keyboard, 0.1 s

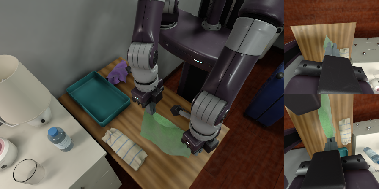R 20 505 312, 11 99 -9, -67 0 -74, 2. L 161 538 184, 9 99 -7, -84 4 -55, 6. Base. Camera 790, -2 80 60, 100 2 0

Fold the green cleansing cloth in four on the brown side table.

R> f2 s3 e3 x1 L> d2 r4 s4 k1 q1 x3
